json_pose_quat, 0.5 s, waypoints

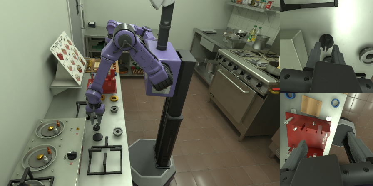R 386 -350 247, 0 0 -100, -87 -50 0, 94. L 412 268 52, 0 0 -100, -99 11 0, 28. Base. Camera 244 1020 771, -8 -83 -55, -100 3 9
{"right": {"position": [0.386, -0.350, 0.247], "rotation": [0.003, -0.866, 0.500, 0.000], "gripper": 0.094}, "left": {"position": [0.412, 0.268, 0.052], "rotation": [0.001, -0.668, 0.744, 0.000], "gripper": 0.028}, "base": [0.000, 0.000, 0.000]}

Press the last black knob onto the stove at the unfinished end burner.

{"left": {"position": [0.412, 0.268, 0.026], "rotation": [0.001, -0.664, 0.747, 0.000]}}
